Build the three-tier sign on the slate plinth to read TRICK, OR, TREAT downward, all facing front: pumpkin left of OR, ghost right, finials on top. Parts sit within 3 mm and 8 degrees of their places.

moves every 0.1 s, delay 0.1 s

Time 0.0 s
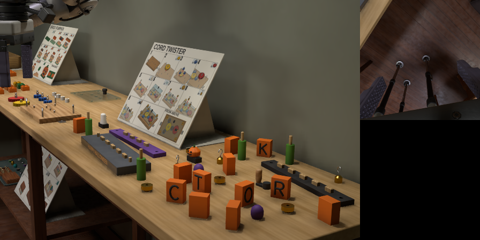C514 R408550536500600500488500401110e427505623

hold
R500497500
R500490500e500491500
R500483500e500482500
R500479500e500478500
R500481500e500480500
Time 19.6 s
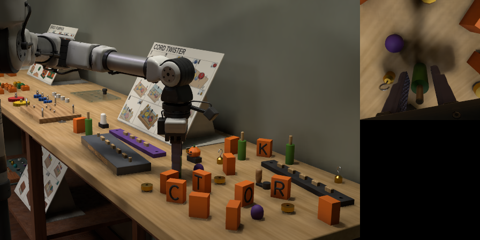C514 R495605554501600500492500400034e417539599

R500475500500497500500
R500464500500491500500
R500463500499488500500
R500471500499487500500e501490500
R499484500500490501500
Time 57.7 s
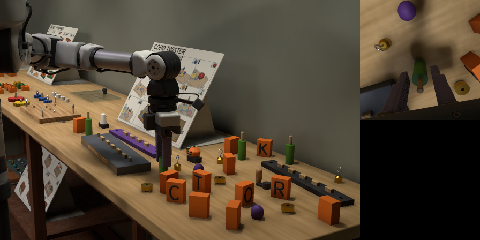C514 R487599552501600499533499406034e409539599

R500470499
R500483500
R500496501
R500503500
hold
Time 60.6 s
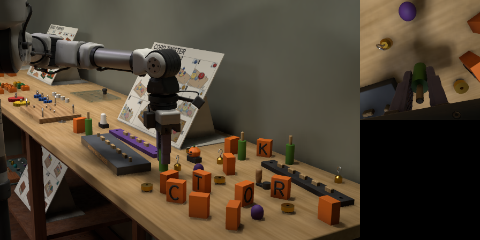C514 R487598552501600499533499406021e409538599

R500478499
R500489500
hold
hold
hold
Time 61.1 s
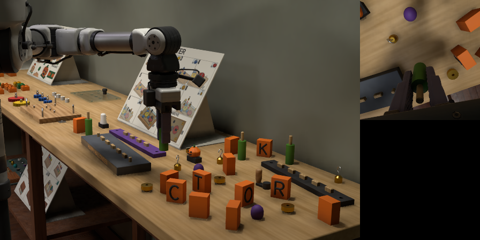C514 R487587552501600499533499405021e410534600

R500493500
R500483500
R500472500
R500465501
R500468503
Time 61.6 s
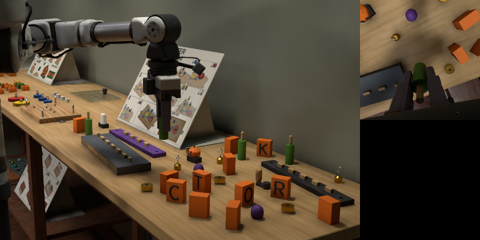C514 R487578552501600499533499405021e410530600

R499476506
R499487513
R499497519
R499509524
R498520528
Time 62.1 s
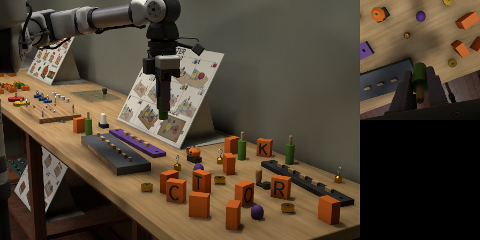C514 R486570559501600499532499405021e408525600

R497529532
R497535535501500500500
R498537531e487521498
R498537526
R499535518
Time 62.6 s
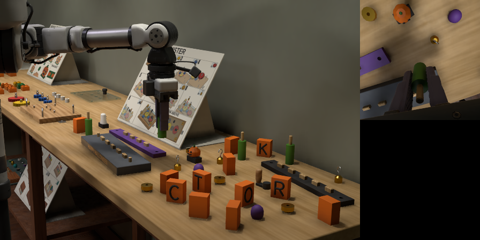C514 R486587575501600499533499405021e399534600

R499531512
R500523506
R500515502
R500507500
hold
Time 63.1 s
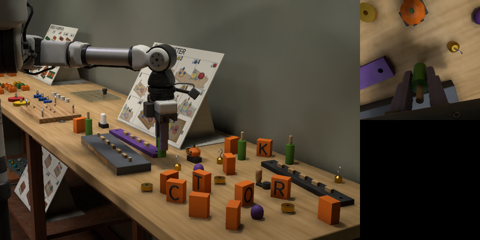C514 R486600580501600500533499405021e397540599

hold
R500505500
R500510500
R500511500
R500508500
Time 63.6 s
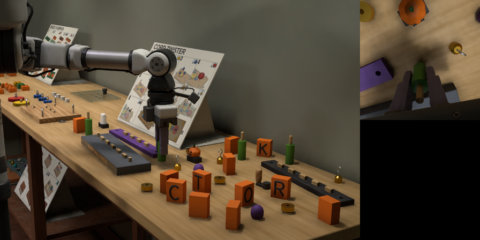C514 R486603580501600500533499405021e397541598

R500505500
hold
hold
R500501500500500500513
hold
hold
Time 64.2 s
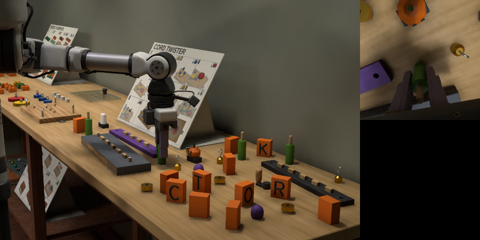C514 R486605580501600500533499405021e397542598

hold
hold
hold
R500495500
R500487500e501498500
R500476500
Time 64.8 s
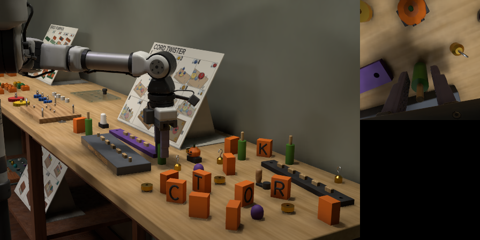C514 R486603580501600500533499405034e397542598

R500464499
R500462500
R500470500
R500483500
R500496500
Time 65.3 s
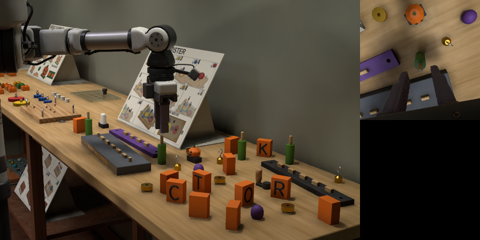C514 R485587580501600500533499405034e397534599

R500502500499500500500
hold
R500501500
hold
hold
R500509500
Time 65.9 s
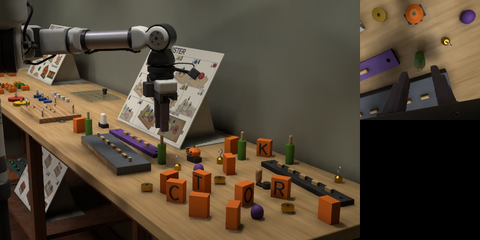C514 R485587580501600499533499405034e397534599

R500519500
R500530500
R500537500e500521497
R500532500
R500520500
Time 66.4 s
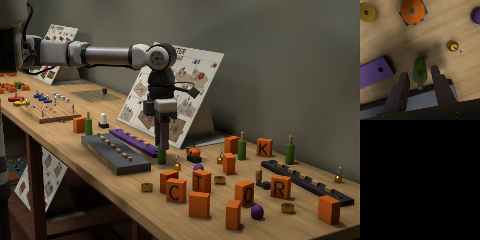C514 R486601580501600499533498405034e397540599

R500509500
hold
R500500500
R500500500500500500467
hold
hold
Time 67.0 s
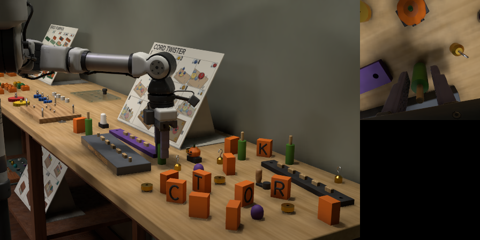C514 R486605580501600499533498405034e397543598

hold
hold
hold
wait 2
R500492500
R500483500
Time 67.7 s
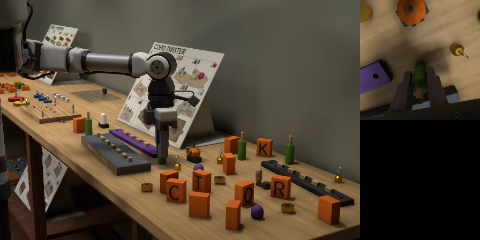C514 R486604580501600499533498405021e397543598

R500472500
R500463500
R499467500e500485502
R499478500e501491501
R500489500e503497500
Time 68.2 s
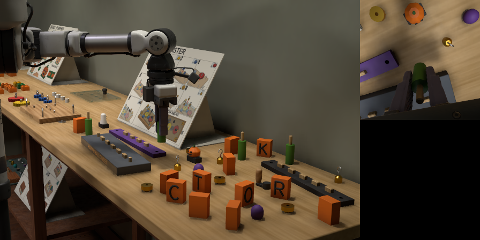C514 R485589580501600499533499405021e397535599

hold
hold
hold
R500493500
R500483500
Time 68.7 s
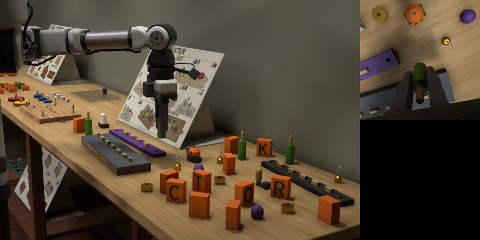C514 R485587580501600499533499405021e397535599

R500471500
R500465499
R500468497
R501476493
R501487487
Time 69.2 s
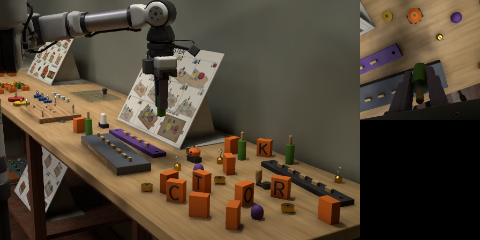C514 R485572579501600499533499405021e398527600

R502498481
R502510477
R502519472
R502528468500500500500
R502535466
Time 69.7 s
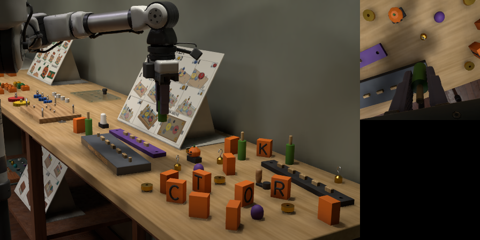C514 R486575567501600499533499405021e402527600

R503538469
R502537474500500500500e513520499
R501534482e510520498
R501531488e506518498
R500523494e503513498
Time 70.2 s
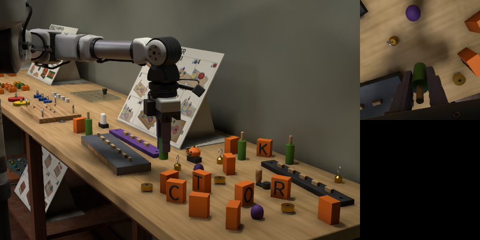C514 R487595553501600499533499406021e409537600

R500515498
R500507500
hold
hold
R500505500
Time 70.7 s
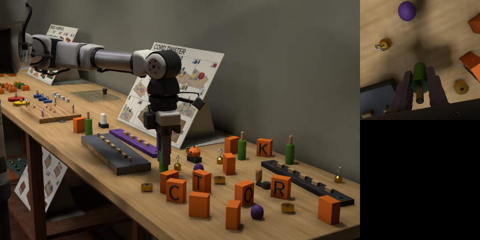C514 R487600552501600499533499406021e410541599

R500510500
R500511500
R500508501
R500504500
hold
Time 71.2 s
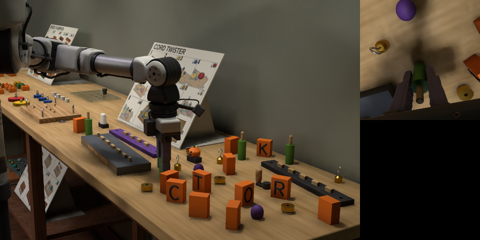C514 R487605552501600499533499406021e409542599

hold
R500492500
R500481500
R500465500e501485502
R500453500e502480502
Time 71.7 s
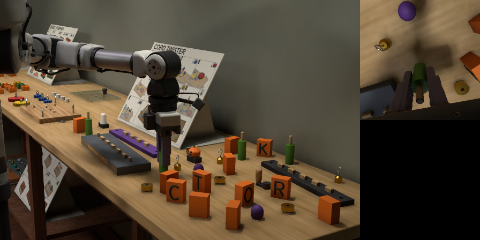C514 R487599552501600499533499406021e410540599

R500453500
R500459500
R500471500
R500483500
R500493500
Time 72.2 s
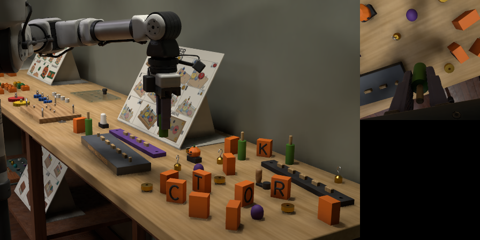C514 R487578552501600500533499405021e411530600

hold
R500500500
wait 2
B500498506
B499494515
B499490526
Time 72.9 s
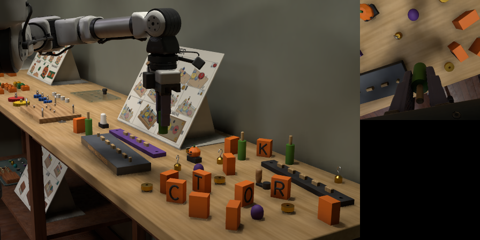C514 R486577553501600499534499406021e410529600

B499486536
B499483546
B499479555
B499476562
B499474567
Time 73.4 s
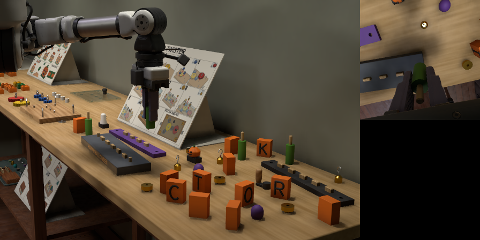C514 R477577567501600499549499413021e396529601

B499473571
B499472574
B500471576
B500471576
B499472574
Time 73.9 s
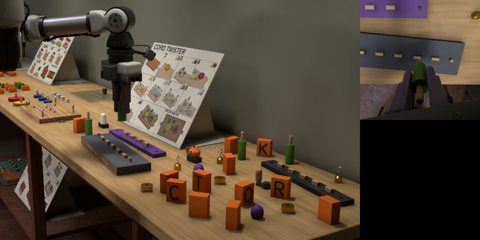C514 R457577586501600500571499430021e370529596

B499473570
B499475565
B499478558
B499481550
R500500500500500501500 B499484542
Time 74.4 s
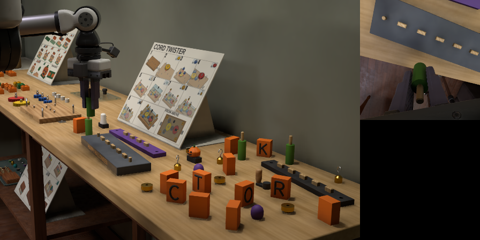C514 R436577598501600500586499449021e348529586

B499488533
B500492522
B500496511
hold
hold
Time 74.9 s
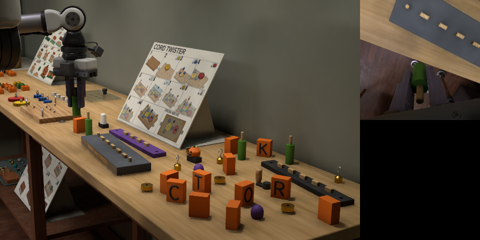C514 R427577601500600500590500457021e340528580

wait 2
R503503506
R506507515
R512512527500499500500
R516516537500498500500
R517519539501498500500
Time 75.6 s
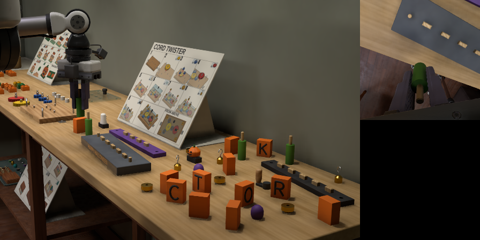C514 R430580607500600500591500458021e344529583

R515519535501498500500
R512518528
R508516521501499499500
R505514511
R502510504
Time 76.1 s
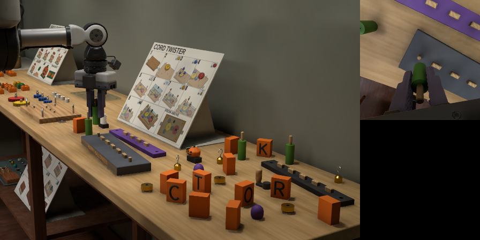C514 R438590624500600500592499460021e354533590

R500505501
hold
R500500500
hold
R500501500
R500505500
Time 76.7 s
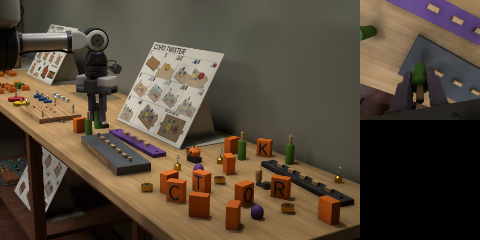C514 R438593625501600500592499461021e355535590

R500510499
R500511500
R500511500
R500510500
R500509500
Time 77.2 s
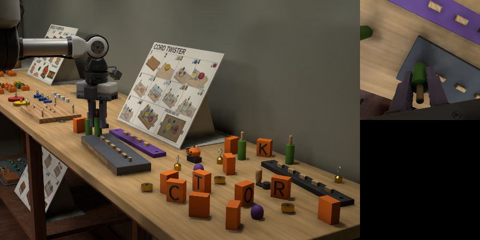C514 R438598625501600500592499461021e355537590

hold
R500502500
hold
hold
R500502500500500501514
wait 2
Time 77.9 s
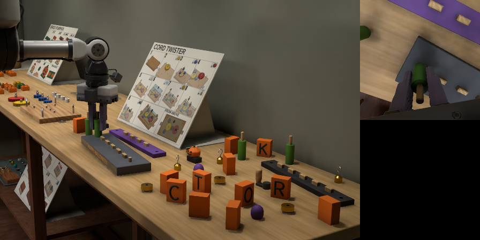C514 R438599625500600500592500461021e355537590

hold
hold
hold
R500495500
R500488500e500499500
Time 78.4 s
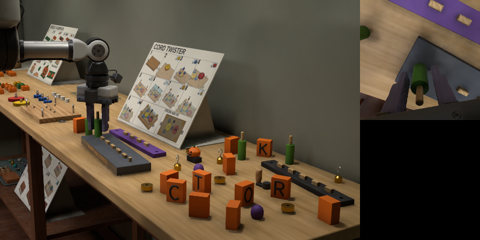C514 R438599625500600500592500461035e355537590

R500476500e498491500
R500463500500499500500e499484501
R504459499500496500500e502479503
R511466496500492500500e509484506
R523477492499487500500e517489510
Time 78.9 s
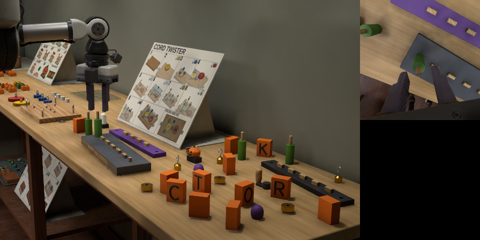C514 R439583625500600501594500465035e355531591

R537487487499483500500
R546495484500478500500
R551499482500475500500
R553502481500473500500
R553503482500472500500
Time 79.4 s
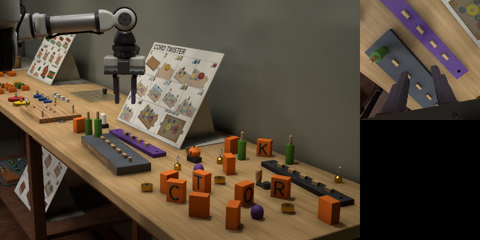C514 R462578616500600499600500503035e371527599

R552503483500471499500
R551503482501470499500
R551503482501470499500
R551503482500470500500
R551503483500470500500
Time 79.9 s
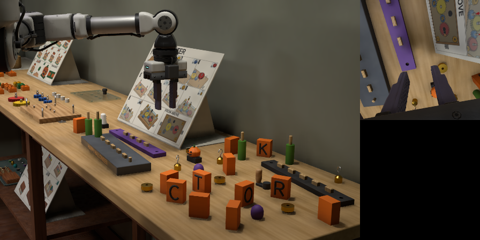C514 R490580607500600499583500555035e397526604

R551503483501471499500
R552502482501471499500
R553502482500472499500e552504490
R553503482500474499500
R552505482500475499500
